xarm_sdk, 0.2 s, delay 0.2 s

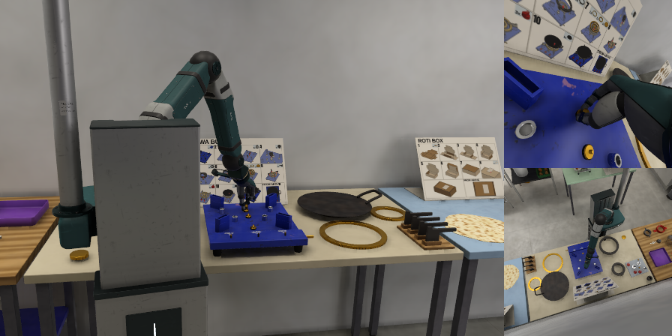R 415 -397 882, 0 0 -100, 64 -76 0, 2, tips 17 34 125, 18 57 125, 6 45 71. Base. Camera -1115 63 1464, 92 -29 -26, -29 -96 3
arm.set_servo_cartesian([415.5, -396.8, 881.7, -179.9, 0.0, 40.1])
arm.set_gripper_position(13)
arm.move_thumb(17.1, 34.2, 124.9)
arm.move_index(18.5, 56.7, 125.1)
arm.move_middle(6.3, 44.7, 70.7)
base.move(0.0, 0.0, 0.0)

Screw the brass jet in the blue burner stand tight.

arm.set_servo_cartesian([414.4, -397.2, 881.7, -179.9, 0.0, 40.0])
arm.set_gripper_position(73)
arm.move_thumb(16.5, 28.5, 124.0)
arm.move_index(14.9, 63.1, 124.9)
arm.move_middle(6.4, 44.7, 69.9)
